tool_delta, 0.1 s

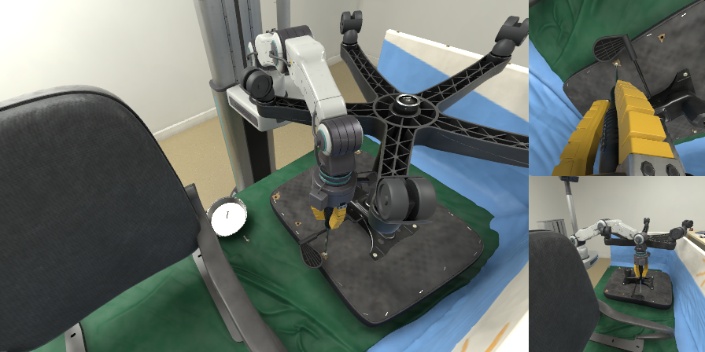R 111 547 348, 2 100 -6, -28 6 96, 16. Camera 1549, -6 74 67, 100 9 0

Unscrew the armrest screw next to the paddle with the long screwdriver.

R500501500500500552488
